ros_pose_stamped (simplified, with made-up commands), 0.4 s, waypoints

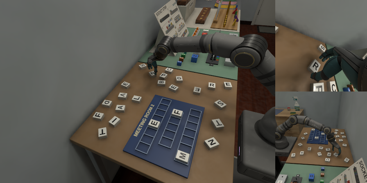R 650 -143 43, 0 0 -100, 76 -65 0, 51, tips 13 7 104, 18 71 105, 3 71 105. Base. Camera 362 580 556, 36 -67 -65, -90 -43 -6
pose: {position: {x: 0.6501, y: -0.1429, z: 0.0434}, orientation: {x: -0.909, y: -0.417, z: 0.001, w: 0.001}}
gripper: {position: 0.0511}
thumb: {thumb_x: 0.0128, thumb_y: 0.0073, thumb_z: 0.1043}
index: {index_x: 0.0178, index_y: 0.0708, index_z: 0.1051}
middle: {middle_x: 0.0032, middle_y: 0.0711, middle_z: 0.1053}
base: {forward: 0.0000, left: 0.0000, turn_left: 0.000}

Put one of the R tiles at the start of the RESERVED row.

pose: {position: {x: 0.6534, y: -0.1500, z: 0.0420}, orientation: {x: -0.913, y: -0.409, z: 0.002, w: -0.002}}
gripper: {position: 0.0515}
thumb: {thumb_x: 0.0130, thumb_y: 0.0070, thumb_z: 0.1043}
index: {index_x: 0.0178, index_y: 0.0710, index_z: 0.1051}
middle: {middle_x: 0.0032, middle_y: 0.0713, middle_z: 0.1053}
base: {forward: 0.0001, left: 0.0000, turn_left: 0.000}
